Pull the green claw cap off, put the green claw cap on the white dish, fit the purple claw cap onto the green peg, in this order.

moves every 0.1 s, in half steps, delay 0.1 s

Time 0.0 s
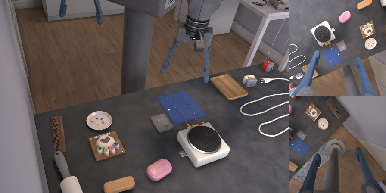C542 R452611466500600500402500519124e385552516 L542629420500600500402500519124e607534463

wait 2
L496502500501500503500
L491504500501500507500
L482506501503500514500e513516501
L474506500502498520500e519522502
L464508497503498528500e523528503
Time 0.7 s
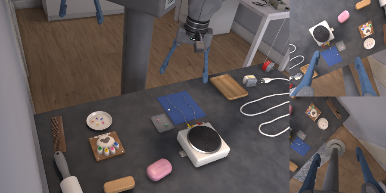C542 R452611466500600500402500519124e385552516 L540630420495600501402495519124e609536463

L456508496504498532500e530538502
L448508495505498539500e536548503
L439502491502496545500e540558504
L433498484501496553500e543568506
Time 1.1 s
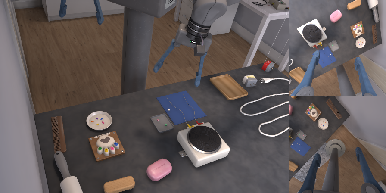C542 R452611466500600500402500519124e385552516 L533631419478597503404478518124e613543463

L424492478499494558500e545578507
L421486470496492564500e547588507
L418478462495488567500e544598508
L421468450491486570500e542608509
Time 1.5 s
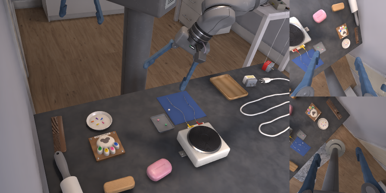C542 R452611466500600500402500519124e385552516 L519630415445583500418445514124e620555464

L424460439488482573500e539618510
L431454428487476575500e532628512
L440450417484470576500e525636513
L452448405483464575500e516644513
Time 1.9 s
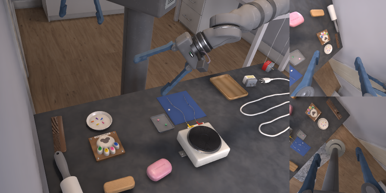C542 R452611466500600500402500519124e385552516 L509624407420559490440421511124e626574465

L465452395482458573500e505650513
L480460386483452569500e493654512
L495474382487444564500e479658513
L506492381492440560500e466660513
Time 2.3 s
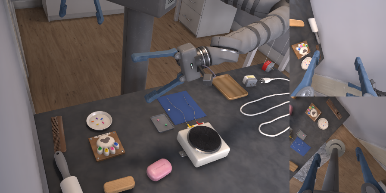C542 R452611466500600500402500519124e385552516 L504616390408523467473404510124e626597467

L515516385498434554500
L520542389504432545500e436662516
L517572401512432538500e420660518
L508600416522432529500e405654518
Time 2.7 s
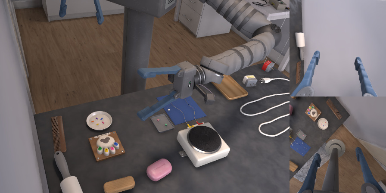C542 R452611466500600500402500519124e385552516 L506619372422497437499400506124e617622469

L490628437532436521500e392646518
L469650460542442514500e378638519
L444670489550452506500e365626520
L413680519557462499500e353614521
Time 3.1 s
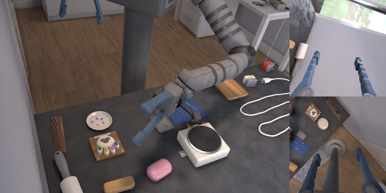C542 R452611466500600500402500519124e385552516 L505638362448502415511401491124e599644472

L385680548563472495500e344602522
L360674576570482494500e335586522
L351660592578486497500e331568518
L362638593583482505500e332548510
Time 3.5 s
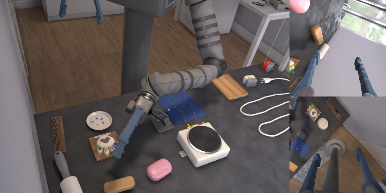C542 R452611466500600500402500519124e385552516 L487667369461533414513409460124e574660476

L393612576588470519500e342526497
L433596554597450533500e361506483
L451600553606426553500e369496480
R495500502 L499502502502498501500
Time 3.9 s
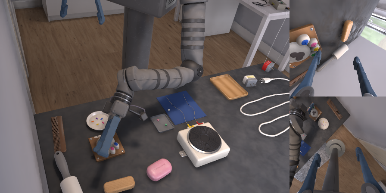C542 R453611466500600500402500519124e385552515 L478676372470556423519424438117e561661473

R498500499500500500500
L497504501504496506496
R500500500 L496506505
hold
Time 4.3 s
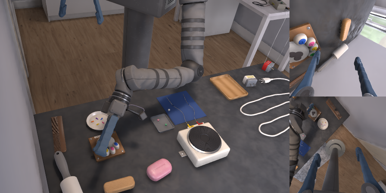C542 R452611466500600500402500520124e385552516 L478676372470556423517423438122e561660472

R499500502500500500500
hold
R500500500
L502494501501498503460
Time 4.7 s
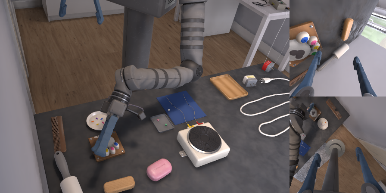C542 R452611466500600500402500519124e385552516 L477676373470556423520425437113e560661473

L502482501501498503460
R500500500 L503470499505496509460
L502466501514490517460
L498472504526482531460
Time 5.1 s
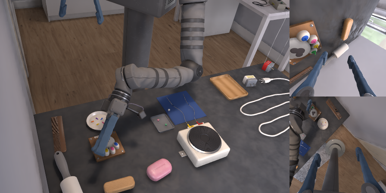C542 R452611466500600500402500520124e385552516 L477674373469557424523427436073e560660472

L498482510539472545460
L496492514550466555460e453508508
L495500515558460558479e434512517
L495504515560456557500e408514526
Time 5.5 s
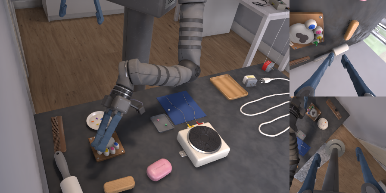C542 R452611466500600500402500520124e385552516 L477671374465565432548450428011e554661472

L495508515562452553500e382512531
L495508515563450551500e363502534
L495510515564448548500e355488528
L496512518566446544500e354474519
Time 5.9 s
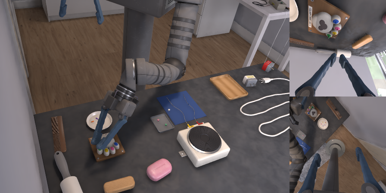C542 R452611466500600500402500520124e385552516 L476671377460574446575493434011e534662478

L494512519568444540500e374462504
L494512519568442534500e407460488
L494512519570442530500
R501500498 L496514518569440526500
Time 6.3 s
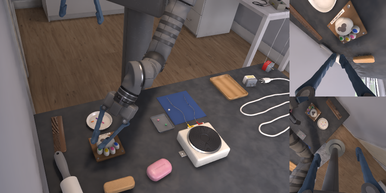C542 R452611466500600500402500520124e385552516 L476673380456581462588532465011e517656477

L496516518570440524500
L497516516570438520500
L497516516570438515500
L497516516571436513500
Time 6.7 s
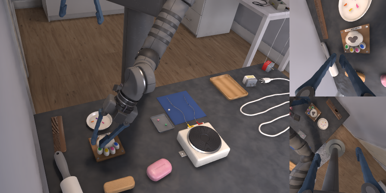C542 R452611466500600500402500520124e385552516 L475676382454586480587549511011e513651471

L496516518570436509500
L496518518570436504500e496466459
L496516518570436500500e505466454
L497516516570438495500e507466453
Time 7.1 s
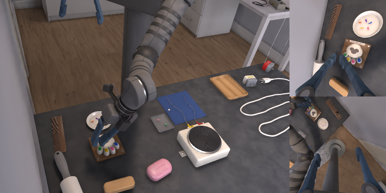C542 R452611466500600500402500520124e385552516 L474679385453588498572539557011e511645465

L498516514567440492500
L498514514560446491500
L497510512550456491500
L499506508534468493500
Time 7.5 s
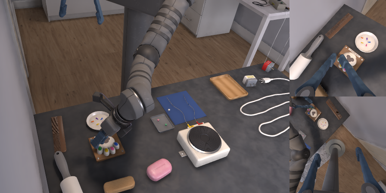C542 R452611466500600500402500520124e385552516 L474681388454588515549510587011e512640459

hold
L499502502508492497500
hold
hold
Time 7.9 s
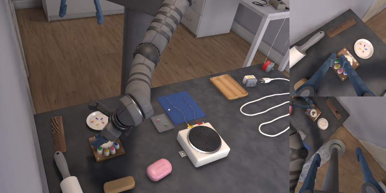C542 R452611466500600500402500520124e385552516 L474682388455587520539499592011e512638457

hold
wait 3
L504506502499500502500
L506514502498500504500
L506524502
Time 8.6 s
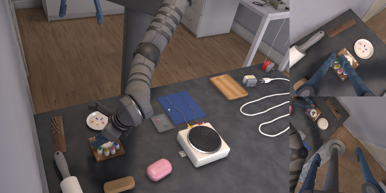C542 R452611466500600500402500520124e385552516 L474683388454587520539499592011e512638458

L502528501
L500526500
L500522500
hold
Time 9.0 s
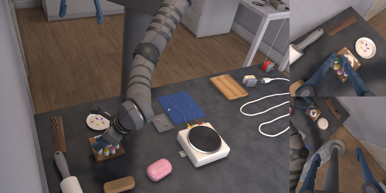C542 R452611466500600500402500520124e385552516 L474687389453586520539500592011e511639458

hold
hold
L500502500
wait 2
L500500500500500500495
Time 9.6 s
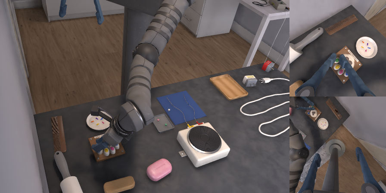C542 R452611466500600500402500520124e385552516 L474688389454586520539500592011e511639459

hold
hold
hold
hold
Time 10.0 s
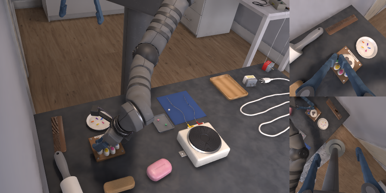C542 R452611466500600500402500520124e385552516 L474688389454586520539500592004e511639459

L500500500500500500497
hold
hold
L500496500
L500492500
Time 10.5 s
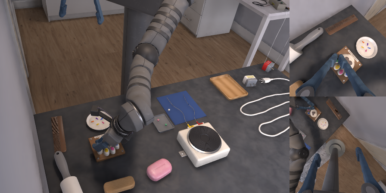C542 R452611466500600500402500520124e385552516 L474688389454586520539500592003e511639459

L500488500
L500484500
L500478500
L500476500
